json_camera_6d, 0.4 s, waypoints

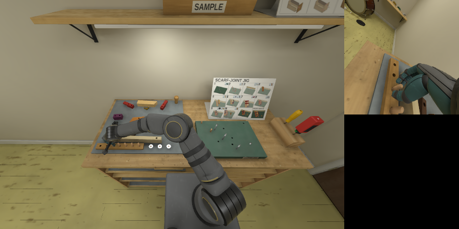R -360 177 687, 0 66 75, -87 -37 33, 18, tips 13 24 104, 20 54 105, 5 55 105. Base. Head 0 49. Camera 1543, 0 -66 -75
{"arm": {"position": [-0.360, 0.177, 0.687], "rotation": [-0.500, 0.650, -0.572, -0.866, -0.375, 0.330], "gripper": 0.018, "thumb": [0.013, 0.024, 0.104], "index": [0.020, 0.054, 0.105], "middle": [0.005, 0.055, 0.105]}, "base": [0.000, 0.000, 0.000], "head": [0.000, 0.849]}

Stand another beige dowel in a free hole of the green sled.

{"arm": {"position": [-0.360, 0.176, 0.687], "rotation": [-0.507, 0.647, -0.569, -0.862, -0.372, 0.346], "gripper": 0.007, "thumb": [0.013, 0.029, 0.104], "index": [0.020, 0.047, 0.105], "middle": [0.005, 0.050, 0.105]}, "base": [0.000, 0.000, 0.000], "head": [0.000, 0.849]}
